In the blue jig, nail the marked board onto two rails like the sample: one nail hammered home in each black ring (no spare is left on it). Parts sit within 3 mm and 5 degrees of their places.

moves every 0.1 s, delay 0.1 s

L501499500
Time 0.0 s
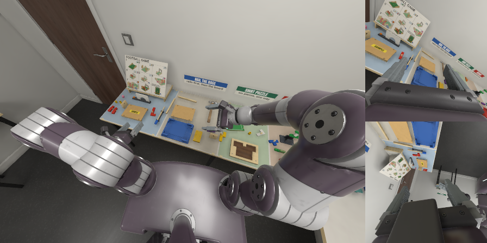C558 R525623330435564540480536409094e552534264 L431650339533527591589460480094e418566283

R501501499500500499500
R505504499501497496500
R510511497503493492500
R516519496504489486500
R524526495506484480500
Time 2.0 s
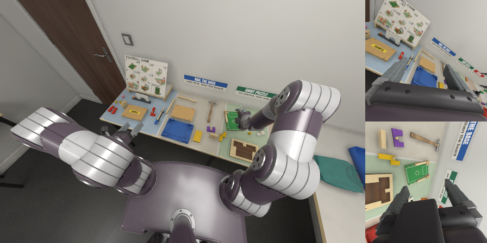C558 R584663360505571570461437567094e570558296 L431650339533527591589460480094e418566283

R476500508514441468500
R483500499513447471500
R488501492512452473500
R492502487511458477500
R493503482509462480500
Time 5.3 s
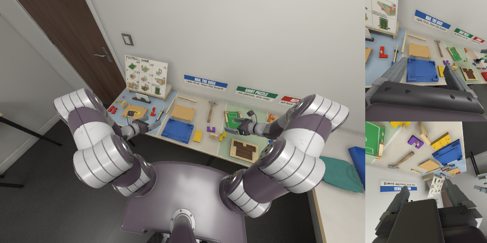C558 R573667349448564557426500433094e585567294 L458661353557548566581479445070e434566302

L543508510499515510487
L546507508500515509500
L549505505501515509500
L550504503502516509500
L551503501503516509500
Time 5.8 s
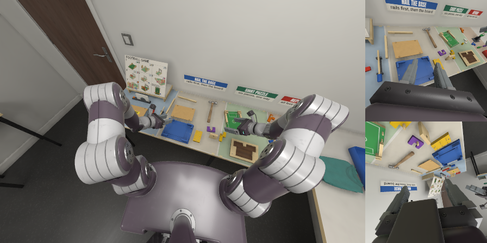C558 R573667348448564557426500433094e585567294 L482666357564559549565492425043e449566308

L549502499502514508500
L531500498501509505500
L511499498
hold
R499498499500500499500
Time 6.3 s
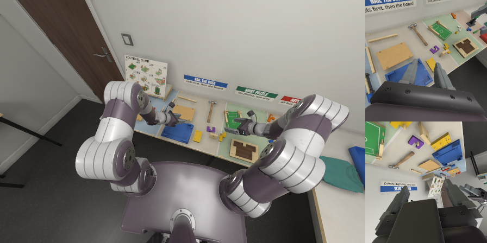C558 R573667348448564557426499433094e585567294 L497667357565565540552500415043e457565308

hold
hold
hold
hold
L499499498
hold
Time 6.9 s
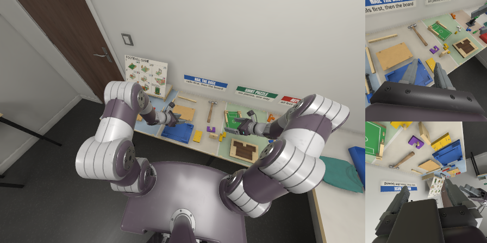C558 R573667348449565557426500433094e585567294 L498667357565564540552500415043e457565308

R499499499
hold
hold
R499501499 L499501499
R499506499e500508500 L499506499e500507501
R499514499e500515500 L499513499e500514501
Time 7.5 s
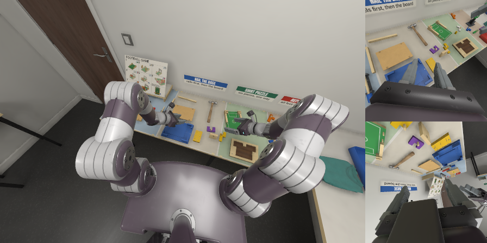C558 R573667349449564557426500433094e585568294 L498667357565564540552500415043e457566309

R499521499e501521501 L499520499e500521501
R500524499e502524502 L500524499e500524502
R500523499e501524501 L500524499e501524502
R499522499e501523501 L499522499e500523501
R499520499e500522500 L499521499e500522500
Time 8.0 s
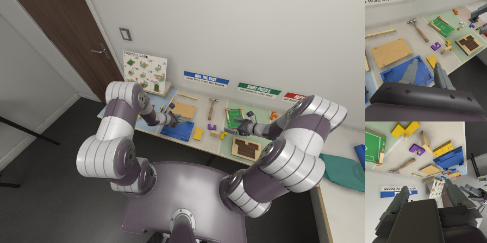C558 R573669348449564557426500433094e585569295 L498669357565564540552500415043e457566309

R499521499e500523500 L499521499e500522500
R499520499e500522500 L499521499e500522500
R499520499e500521500 L499520499e500521500
R500520499e500521500 L500519499e500520500
R500518499e500520500 L500518499e500519499
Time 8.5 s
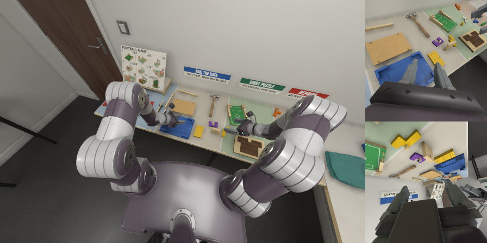C558 R573669348449565557426500433094e585569295 L498668357565564540552500415043e457566309

R499513499e498516498 L499514499e500516497
R499506499e498509498 L499507499e500509497
R499501499 Le500504498
hold
hold
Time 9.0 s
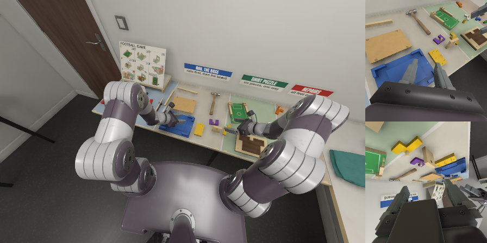C558 R573667348449564557426500433094e585567294 L498667357565564540552500415043e457565308

hold
B502501502
B508503512
B519507527
B530512543
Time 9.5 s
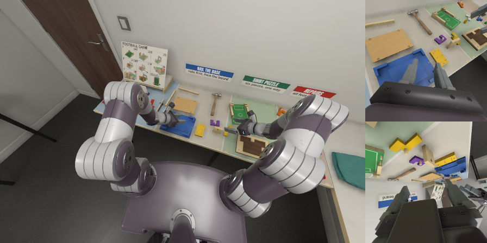C558 R573666349449564557426500433094e584567296 L497666358565564540552500415043e457565310

L498502504500500500500 B539516556
L498502504 B545519565
B548521570
B549521572
B548520570
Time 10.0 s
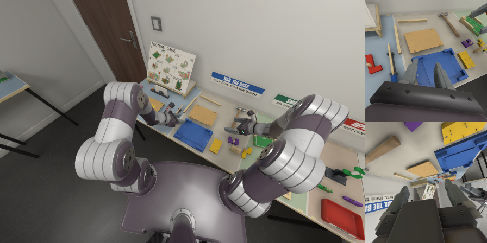C558 R573667348449565557426500433094e584567294 L497667357565564540552500415043e457565308

B543518563
B537516554
B528512541
B517507525
hold
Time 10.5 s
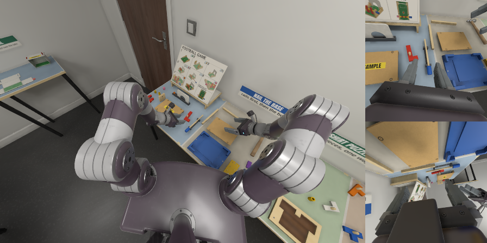C558 R574667347449565556426500433094e585567292 L498667356565564540552500415043e458565306

hold
hold
hold
hold
hold
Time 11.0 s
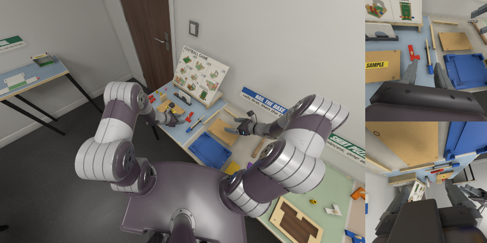C558 R573667349449565557426500433094e585567294 L498667357565564540552500415043e457566308

hold
hold
hold
hold
R511502514500500500490 L517502508500498500500
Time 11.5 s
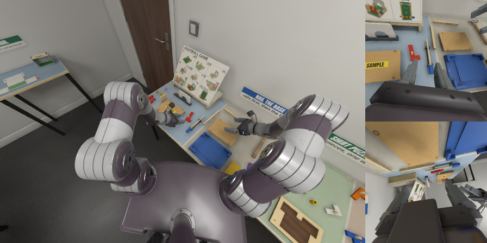C558 R573667349449564557426500433094e585567294 L498667357565564540552500415043e457565308

R523505528500500500479 L535504516500496500500
R530508535 L544505520500495500500
R531507536500500500490 L544505520500495499500
R529506535 L543504520500495499500
R528506534501500499490 L542504519501495500500
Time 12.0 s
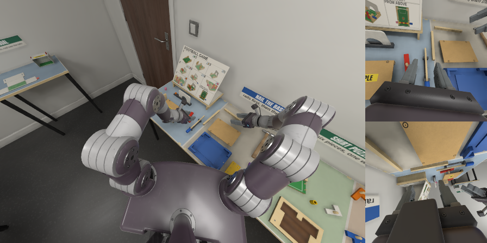C558 R587671365448565556426499432063e591578302 L518670367562565545559499419043e470571311

R529506535 L543504519501495500500
R530506536500500500489 L543505519500495499500
R529507536 L543504520500495499500
R526506532 L542504520500495499500
R516503520501501499500 L542504520501495500500
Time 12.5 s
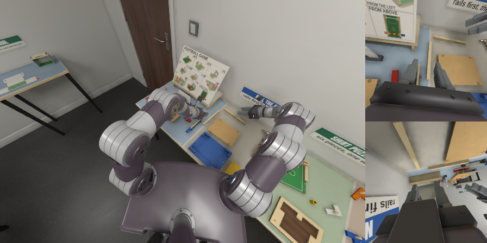C558 R603674384447564555427499432042e597596309 L541674378558565550566499425043e484581313

L539504517501496500500
L524501510
R499498499 L508499503500499499500
hold
hold
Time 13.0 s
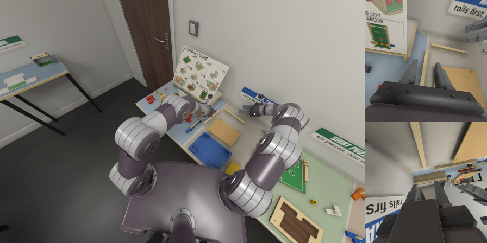C558 R605675386448564556426500432042e598598310 L552675383556565552569500427043e491587315

hold
hold
hold
R498498499
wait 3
R497513501500501500493 L501513500501500500493
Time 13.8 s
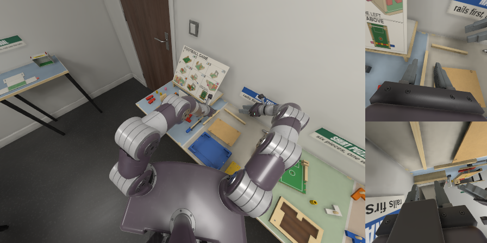C558 R604675386448564556426500432042e598598310 L552675383556564552569500427043e491587315

R495528502500502500487 L502528500501501500486
R494535503500502500500 L503535500
R495533503 L503533501
R494528503501501500500 L504529501
R494523504 L504524503
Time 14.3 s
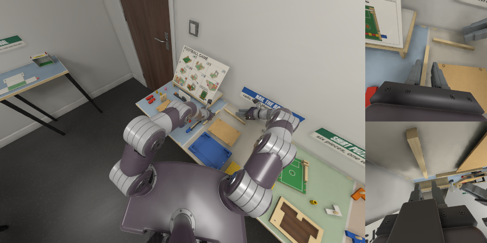C558 R602690387449564557425499434029e597611312 L554690383556564552568500427029e494601317

R495519504500501499500 L504520503
R495515504 L503517503500501500500
R496508502 L501509502
R498503500
R499499499
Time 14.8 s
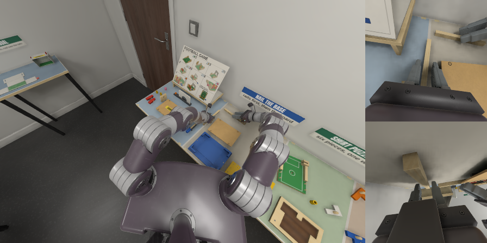C558 R600698390450565558424500435029e596618313 L556699385557564552567500426029e495609319

hold
L500499499
R499498499500500500485 L500499499500500500485
L499499499
hold
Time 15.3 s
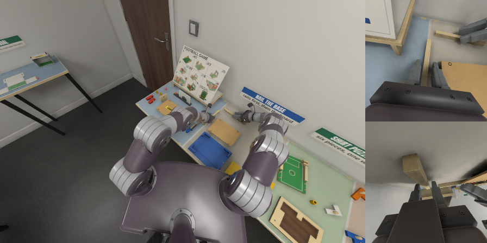C558 R600698390450564558424500435014e596618313 L556699385557564552567500426014e495609319

R499499499
R499499499500500500486 L499499499500500500493
L499499499500500500493
R499497499 L499497499500500500494
R499485499 L499486499500500500494
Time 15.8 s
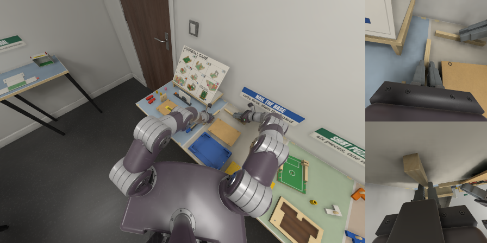C558 R601698390450564558424500435013e596618313 L556699385557564552567500426013e495608319

R498473497 L499473497501500500494
R497468489 L498468488
R496469478 L497470478
R495472466 L495473466
R493474459 L495475458499500500500
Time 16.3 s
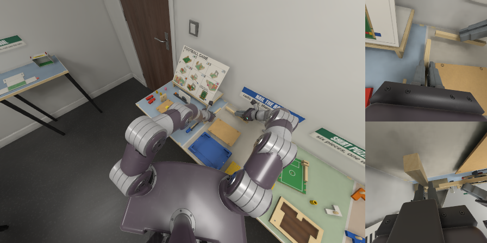C558 R600685384451564558424500435013e596599309 L555686379556564552567501426013e493594312

R493476457 L495477456
R493478459 L495479459
R494485470500499501500 L496485471
L498493486
R499498497 L499499496500500500500
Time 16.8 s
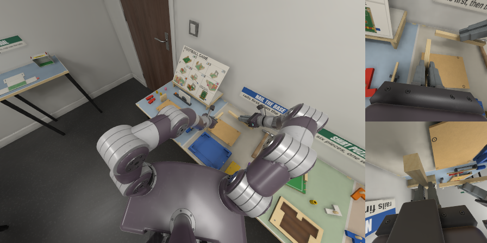C558 R597675366450564558424500435013e597585302 L552676361557564552567500426013e486587299

R500500500
hold
hold
hold
hold
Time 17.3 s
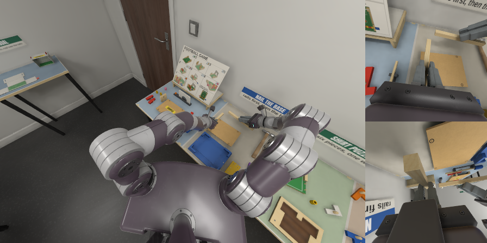C558 R597676365450564558424500435013e597585301 L552676361557564551567500426013e485588297

B500500499
B498502492
B495506480
B492511466
B489515454
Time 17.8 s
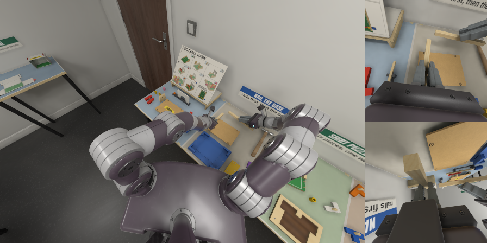C558 R597676365449564558424500434013e596584298 L552677360556565551567500426013e485588296

B486518443
B484520434
B483523427
Re501500501 Le496507496 B482524424
B482524423
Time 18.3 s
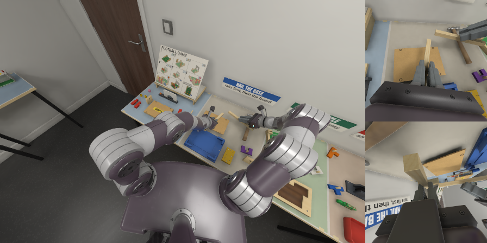C558 R597676365449564558424500435013e596584298 L552676361556565552567500426013e484589296

B483524424
B484522429
B485520436
B487517444
B490514456
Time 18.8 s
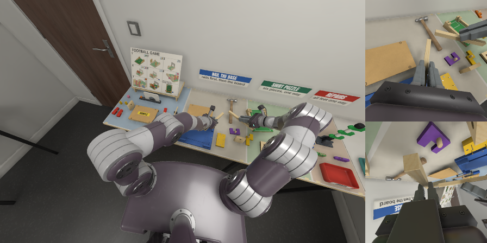C558 R597675365450564558424500435013e597584299 L552675361556564552567500426013e485589296

B492510468
B495505483
hold
hold
hold
